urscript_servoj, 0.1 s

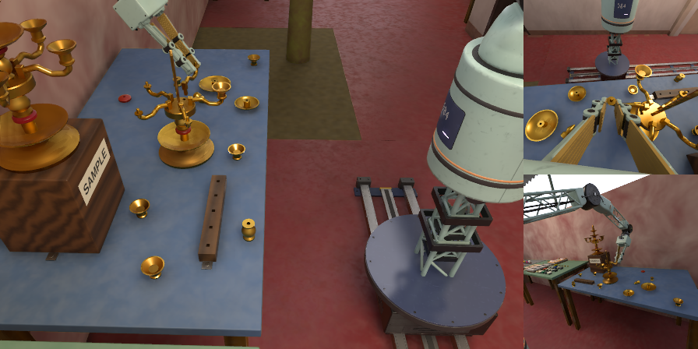R joints 12 69 53 0 95 1, 853 -182 231, -59 13 -80, 23 97 -1, 21. Torso joints 217. Base. Camera 595 912 784, 3 -74 -67, -100 -4 0
servoj([0.2180, 1.2089, 0.9225, 0.0005, 1.6554, 0.0226])
rq_move(225)
set_torso([0.217])
set_base([0.000, 0.000, 0.0000])

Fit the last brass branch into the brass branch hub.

servoj([0.2182, 1.2073, 0.9324, 0.0169, 1.6296, 0.0260])
rq_move(255)
